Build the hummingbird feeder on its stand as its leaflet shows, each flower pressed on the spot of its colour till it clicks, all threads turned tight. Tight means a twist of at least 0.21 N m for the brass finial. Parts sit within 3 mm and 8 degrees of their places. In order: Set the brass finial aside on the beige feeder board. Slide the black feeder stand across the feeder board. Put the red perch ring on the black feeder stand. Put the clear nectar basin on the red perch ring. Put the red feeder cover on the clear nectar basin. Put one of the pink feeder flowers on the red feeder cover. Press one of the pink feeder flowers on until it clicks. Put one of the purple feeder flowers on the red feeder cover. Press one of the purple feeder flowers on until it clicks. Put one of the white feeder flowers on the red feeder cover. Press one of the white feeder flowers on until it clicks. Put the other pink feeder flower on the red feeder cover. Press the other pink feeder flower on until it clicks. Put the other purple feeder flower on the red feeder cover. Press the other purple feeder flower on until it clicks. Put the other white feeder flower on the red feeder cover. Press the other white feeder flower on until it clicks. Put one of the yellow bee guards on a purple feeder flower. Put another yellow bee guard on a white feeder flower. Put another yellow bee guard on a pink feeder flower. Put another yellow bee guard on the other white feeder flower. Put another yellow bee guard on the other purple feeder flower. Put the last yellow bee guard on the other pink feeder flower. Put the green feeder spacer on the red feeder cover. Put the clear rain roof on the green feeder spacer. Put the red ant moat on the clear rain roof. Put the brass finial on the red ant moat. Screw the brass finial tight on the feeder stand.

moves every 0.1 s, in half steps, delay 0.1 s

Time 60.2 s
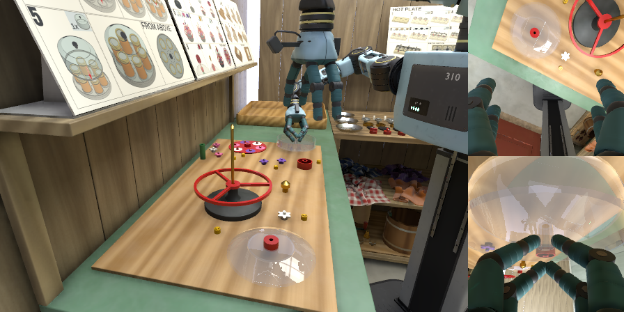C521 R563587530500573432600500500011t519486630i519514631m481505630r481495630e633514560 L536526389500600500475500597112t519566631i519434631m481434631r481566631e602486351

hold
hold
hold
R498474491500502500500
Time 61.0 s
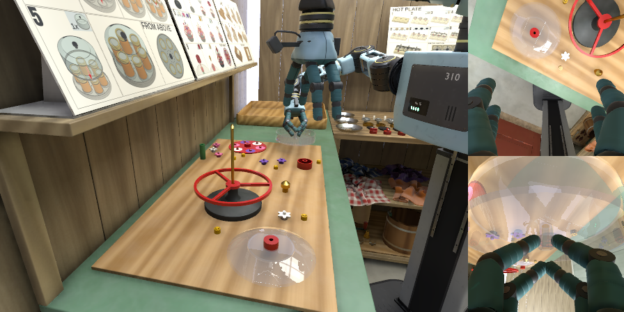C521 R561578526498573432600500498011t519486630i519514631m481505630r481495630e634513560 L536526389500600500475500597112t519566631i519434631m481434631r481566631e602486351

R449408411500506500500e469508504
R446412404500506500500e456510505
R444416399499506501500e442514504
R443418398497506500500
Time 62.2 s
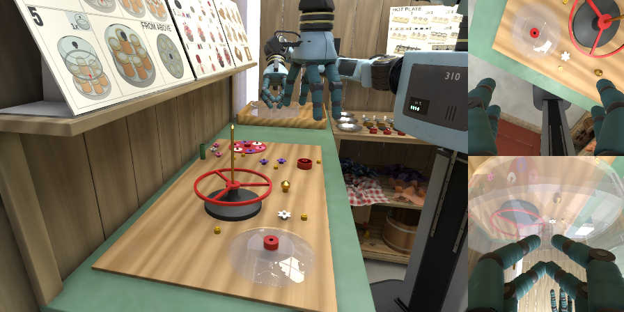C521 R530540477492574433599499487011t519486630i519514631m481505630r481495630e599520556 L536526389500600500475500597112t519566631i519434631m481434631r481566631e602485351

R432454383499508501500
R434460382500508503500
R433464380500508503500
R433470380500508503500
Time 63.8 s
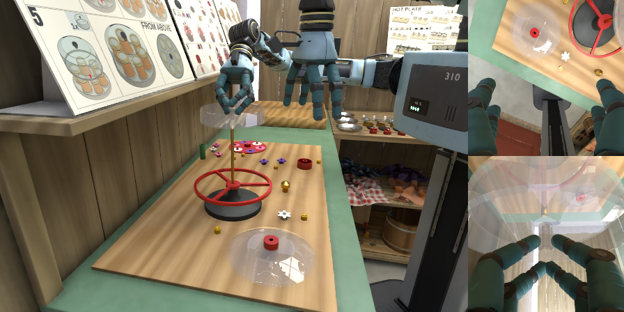C521 R497533421483573434597499475011t519487630i519514631m481505630r481495630e558518508 L536526389500600500475500597112t519566631i519434631m481434631r481566631e602485351

hold
R503498500
hold
hold
R504498502
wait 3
R501502501
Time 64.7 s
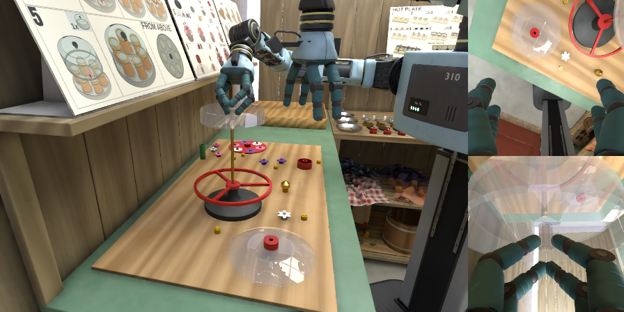C521 R497533421483573434597500474011t519487630i519514631m481505630r481495630e558518508 L536526389500600500475500597112t519566631i519434631m481434631r481566631e602486351

R500506503
R500510503500500497500
R501512501
R503514500
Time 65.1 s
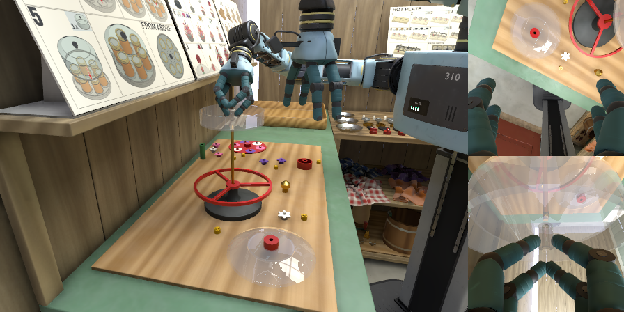C521 R497534422484574434597499474011t519487630i519514631m481505630r481495630e558518508 L536526389500600500475500597112t519566631i519434631m481434631r481566631e602486351

R503514500
R503510500
hold
hold
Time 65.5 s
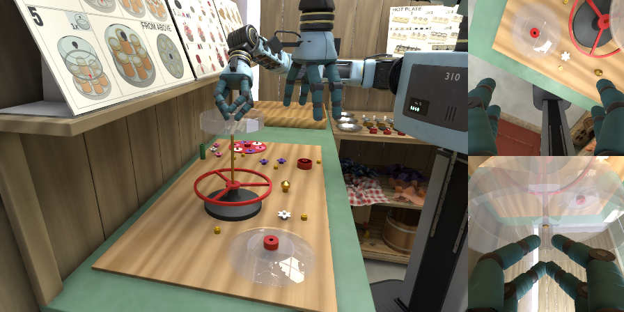C521 R497537422484574434597498474011t519487630i519514631m481505630r481495630e558520508 L536526389500600500475500597112t519566631i519434631m481434631r481566631e602486351

hold
R504508499500500503500
R506516500
R506524500
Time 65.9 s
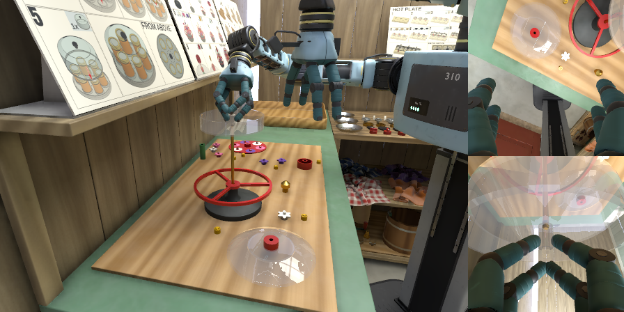C521 R497537421484573434597499475011t519487630i519514631m481505630r481495630e559520508 L536526389500600500475500597112t519566631i519434631m481434631r481566631e602486351

R504528502
R503532500
R503536500
R503544500
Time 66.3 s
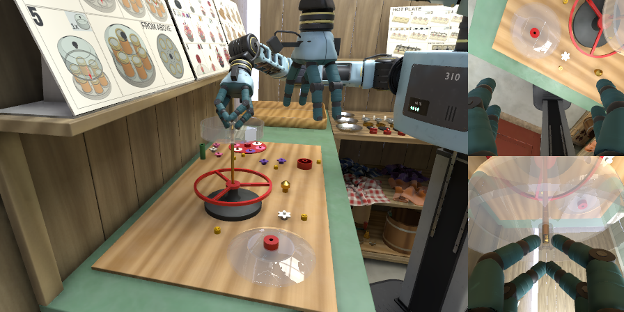C521 R497542422483573434597499475011t519487630i519514631m481505630r481495630e559522510 L536526389500600500475500597112t519566631i519434631m481434631r481566631e602486351

R503550500
R503554500
R503558500
R503558500
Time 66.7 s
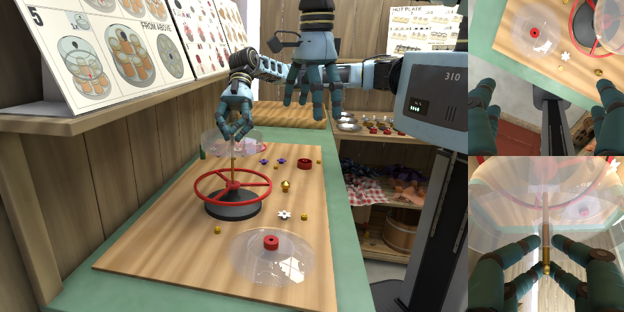C521 R497551421483573434597499475011t519487630i519514631m481505630r481495630e559526511 L536526389500600500475500597112t519566631i519434631m481434631r481566631e602486351

R503558500
R504556502
R503556500
R506556500
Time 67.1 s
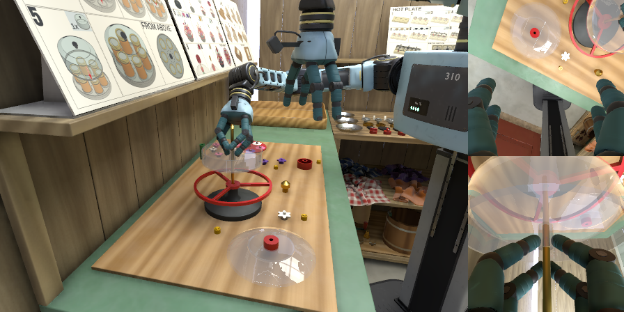C521 R497561422483573434597499475011t519487630i519514631m481505630r481495630e560530512 L536526389500600500475500597112t519566631i519434631m481434631r481566631e602486351

R503556500
R503556500
R503552500
R503542500
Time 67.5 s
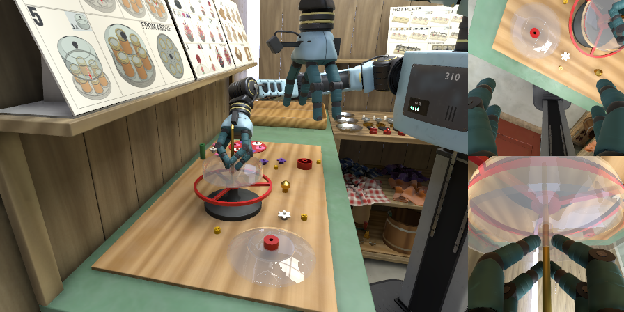C521 R497571422483573434597499475011t519487630i519514631m481505630r481495630e561534512 L536526389500600500475500597112t519566631i519434631m481434631r481566631e602486351

R503530500
hold
R504506499t500510496i501483492m500485492r500515492
Rt500503499i500494498m500495498r500505498
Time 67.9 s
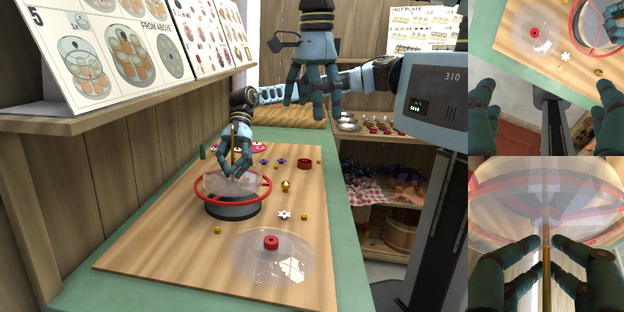C521 R497576422483573434597499475011t519487630i519514631m481505630r481495630e561537512 L536526389500600500475500597112t519566631i519434631m481434631r481566631e602486351

R503500500t500499500i500501500m500501500r500499500
R503498500t500497500i500503500m500503500r500497500
Rt500495500i500504500m500505500r500495500
Rt500490500i500509499m500514500r500486500
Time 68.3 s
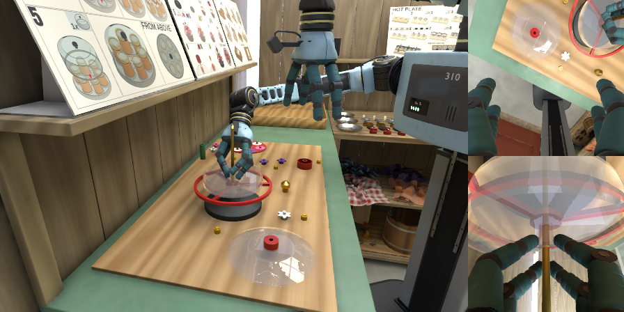C521 R497576422483573434597499475016t519484630i519517631m481508631r481492631e561537512 L536526389500600500475500597112t519566631i519434631m481434631r481566631e602486351

Rt500493500i500505499
Rt500498500m500510500r500490500
Rm500505500
hold
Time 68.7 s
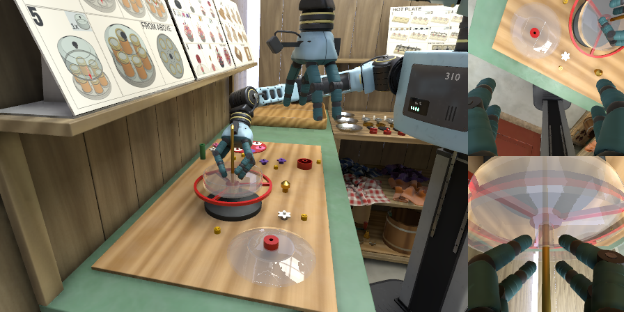C521 R497576422483573434597499475029t519477631i519522631m481520631r481479631e561537512 L536526389500600500475500597112t519566631i519434631m481434631r481566631e602486351

hold
R504480504
R506464513
R510458529
R515464546
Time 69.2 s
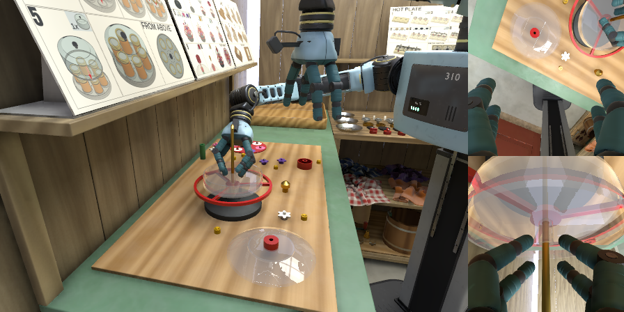C521 R497574422483573434597499474028t519478630i519522631m481522631r481478631e561536512 L536526389500600500475500597112t519566631i519434631m481434631r481566631e602486351

R518474559
R519478566t500495500i500504500m500505500r500495500
R522478575500502500500
R521476583500506500500
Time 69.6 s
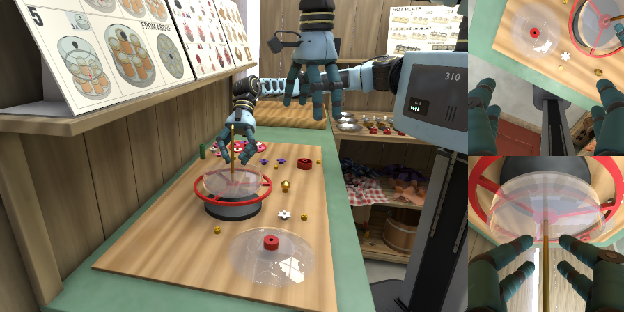C521 R500569431483573434597500474029t519477631i519523631m481523631r481477631e564534520 L536526389500600500475500597112t519566631i519434631m481434631r481566631e602486351

R523478603500508500500
R524482619500510500500
R524490632500510500500
R524496637501510499500
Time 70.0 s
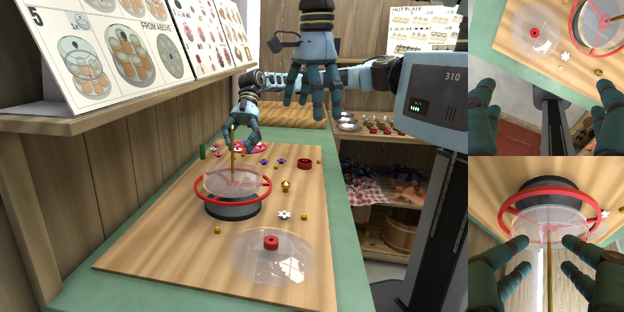C521 R503565447479573435595500470036t519473631i519526631m481527631r481473631e571532533 L536526389500600500475500597112t519566631i519434631m481434631r481566631e602486351

R524500637501510499500
R524504637501510499500
R524508637500510500500
R522510639500510500500
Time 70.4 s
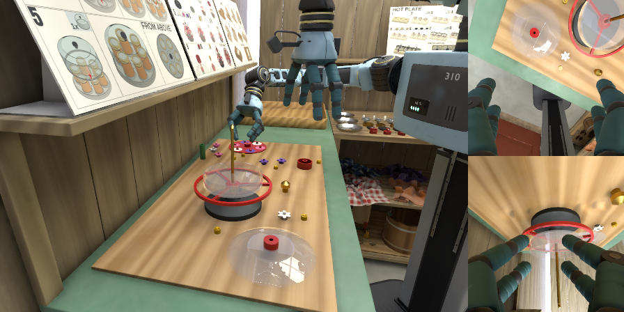C521 R506565470475573437593500464037t519473631i519526631m481527631r481473631e584529547 L536526389500600500475500597112t519566631i519434631m481434631r481566631e602486351

R521514637500510500500
R523518636500512500500
R521522634500512500500
R523526636501512499500
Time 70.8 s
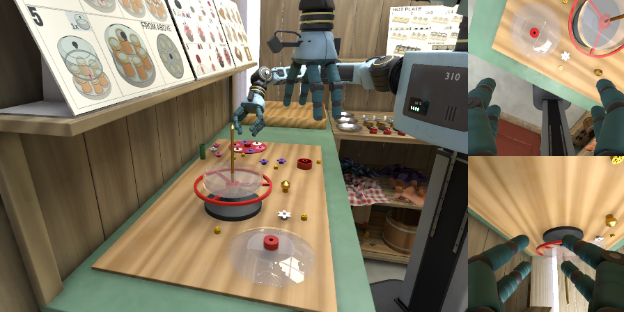C521 R510568493471573438591500458037t519473631i519526631m481527631r481473631e597524555 L536526389500600500475500597112t519566631i519434631m481434631r481566631e602486351

R523528633501510499500
R523532633500510500500
R521534631501510501500
R521538631501512501500
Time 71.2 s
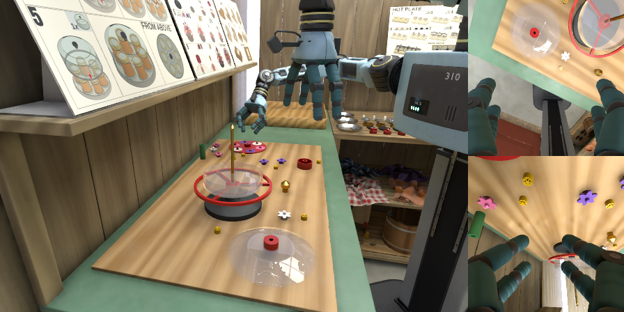C521 R513572515467573440588500452037t519473631i519526631m481527631r481473631e606520558 L536526389500600500475500597112t519566631i519434631m481434631r481566631e602486351

R520542630501512501500
R518548624501512499500
R511554608501510499500
R506558584501510499500
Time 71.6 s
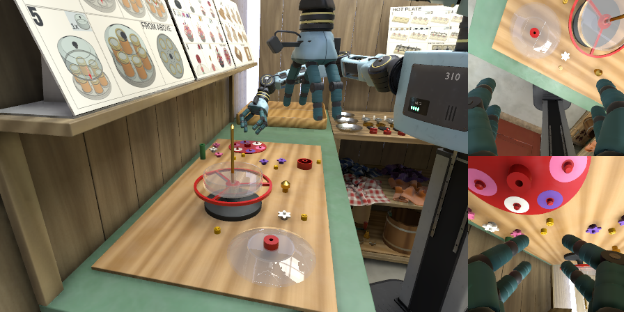C521 R516579537463573442585500447037t519473631i519526631m481527631r481473631e609518559 L536526389500600500475500597112t519566631i519434631m481434631r481566631e602486351

R497554548501508501500
R493544519501506501500
R494528503
hold
